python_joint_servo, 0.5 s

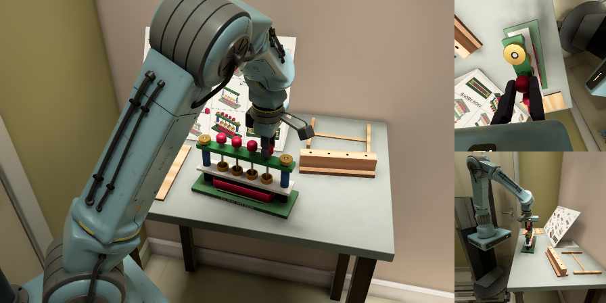R joints 26 28 43 111 -40 59 -99, 508 51 161, 0 0 -100, -92 -39 0, 23. Torso joints 524. Base. Camera -27 -457 736, 50 60 -62, 75 -66 -3
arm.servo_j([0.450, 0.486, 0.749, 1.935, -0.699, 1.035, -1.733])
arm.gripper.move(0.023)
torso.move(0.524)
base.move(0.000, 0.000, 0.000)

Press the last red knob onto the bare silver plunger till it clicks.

arm.servo_j([0.440, 0.503, 0.738, 1.945, -0.708, 1.016, -1.714])
arm.gripper.move(0.010)
torso.move(0.523)
